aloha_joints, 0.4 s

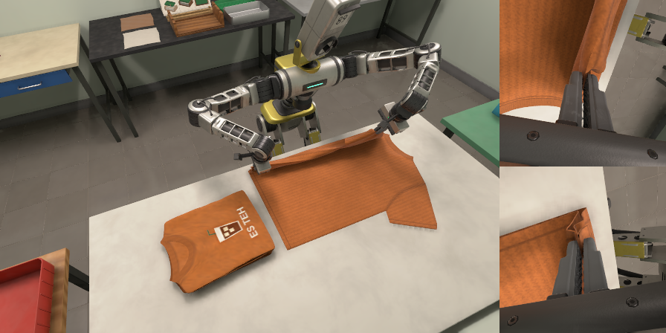R joints 120 77 -120 115 -70 104 -52, 294 -351 68, -38 0 -92, -92 0 38, 5. L joints 119 35 -111 96 131 -98 -35, 378 155 149, -37 0 -93, -93 0 37, 4. Torso joints 288. Base. Camera 933 -597 912, -60 20 -78, 37 93 -4
[2.081, 0.618, -1.936, 1.667, 2.288, -1.705, -0.604, 0.04, 2.090, 1.335, -2.088, 2.008, -1.230, 1.823, -0.905, 0.04, 0.288, 0.000, 0.000, 0.000]

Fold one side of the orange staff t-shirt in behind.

[1.952, 0.507, -1.974, 1.414, 2.315, -1.779, -0.744, 0.04, 2.014, 1.212, -2.116, 1.863, -1.161, 1.843, -0.952, 0.04, 0.288, 0.000, 0.000, 0.000]
